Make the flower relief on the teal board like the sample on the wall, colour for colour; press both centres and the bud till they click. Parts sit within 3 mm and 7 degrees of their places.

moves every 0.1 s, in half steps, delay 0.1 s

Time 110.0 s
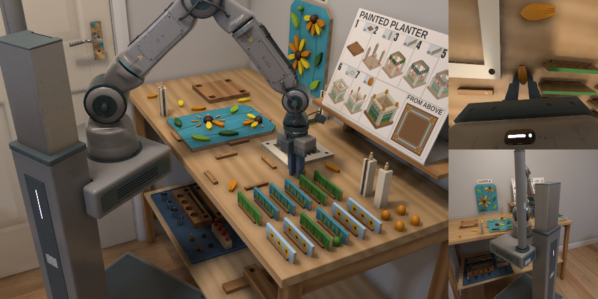C529 R548682546505600493558492419018e486561567

R495444513500502500500
R487432530500506500500
R479438557500512502500
R469454578502520502500
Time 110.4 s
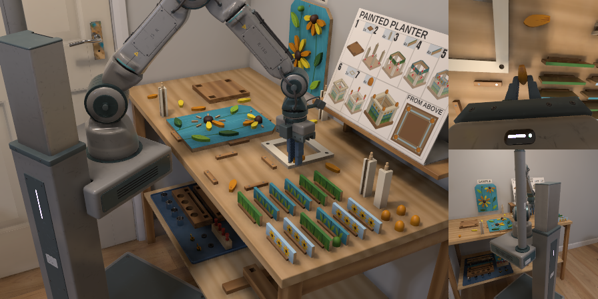C529 R547671550505600493555491417018e480556569

R465474595502526502500
R462488599502532502500
R462498601504534502500
R462502601504534502500
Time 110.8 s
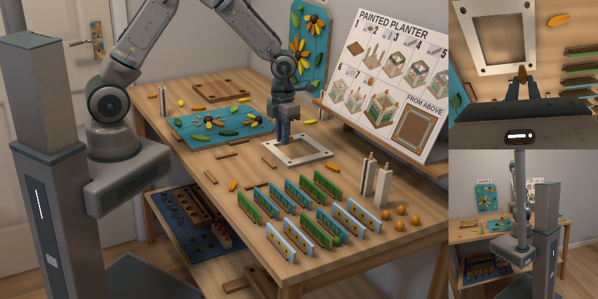C529 R540666569503600494538493408018e472551578

R462502601504534502500
R462502603504534502500
R462504601504534502500
R462502601504534502500
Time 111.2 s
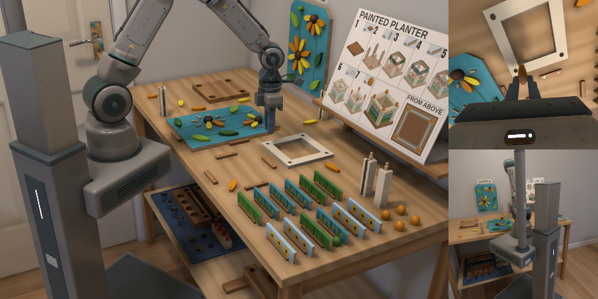C529 R532666589501600496515496401018e466549588

R462502601504534500500
R462502601504534500500
R462504601504532500500
R462506601504530500500
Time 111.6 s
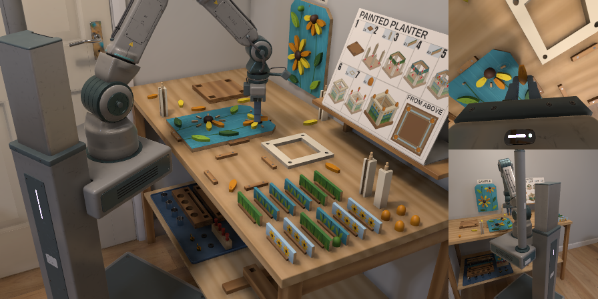C529 R524667610500600498491498400018e461549597

R463510597504526500500
R466516587504518500500
R476526565502510500500
R485532542
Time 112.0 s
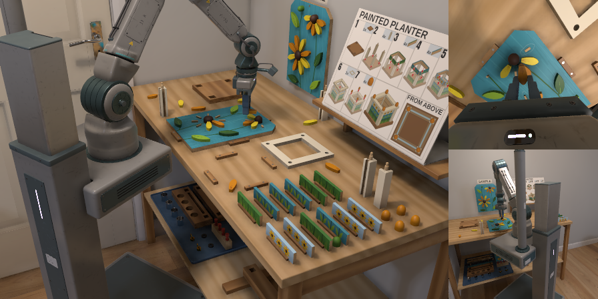C529 R517670629500600500475500403018e456551606

R492526521500502502500
R499516506
R500506500
hold
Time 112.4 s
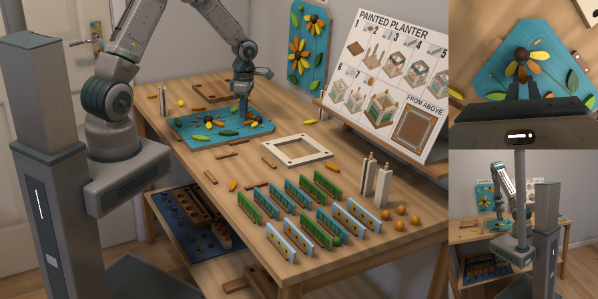C529 R515674632500600500473500404018e457554610

hold
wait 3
R498508500
R496516500500502500500
R496518500
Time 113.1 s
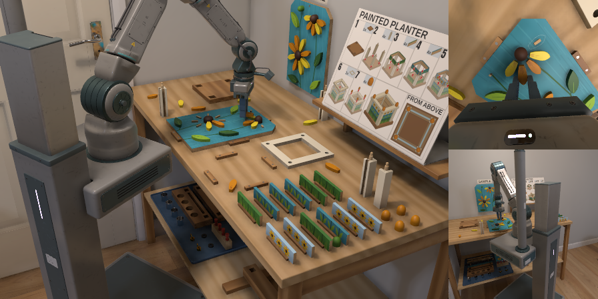C529 R515675633500600500473500404018e457554610

R498516500
R500514500
R500514500
R500510500
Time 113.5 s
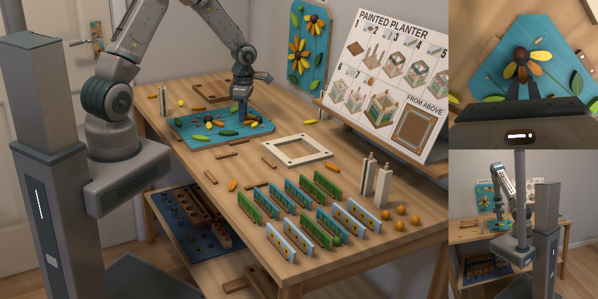C529 R515678633500600500472500404018e458555611

hold
hold
R498500500500500500510
R498500500500500500505
